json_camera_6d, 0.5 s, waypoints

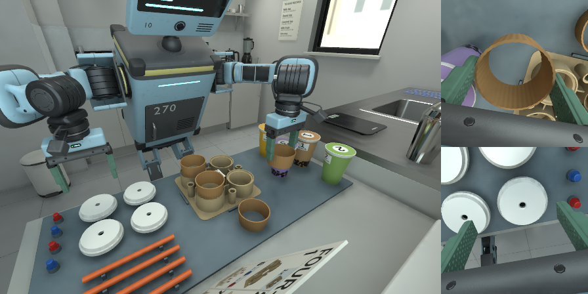R -322 81 489, 0 88 48, -84 25 -47, 94. L 180 15 586, 0 88 48, -84 26 -47, 81. Base. Camera 446, 1 -88 -48
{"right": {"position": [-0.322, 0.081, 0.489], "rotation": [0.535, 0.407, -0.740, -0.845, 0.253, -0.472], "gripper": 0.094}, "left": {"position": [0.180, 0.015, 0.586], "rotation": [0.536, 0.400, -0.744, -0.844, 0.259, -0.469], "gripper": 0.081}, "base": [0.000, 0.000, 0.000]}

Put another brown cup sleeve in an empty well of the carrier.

{"right": {"position": [-0.322, 0.081, 0.489], "rotation": [0.535, 0.407, -0.740, -0.845, 0.253, -0.472], "gripper": 0.094}, "left": {"position": [0.032, -0.007, 0.666], "rotation": [0.536, 0.400, -0.744, -0.844, 0.259, -0.469], "gripper": 0.075}, "base": [0.000, 0.000, 0.000]}
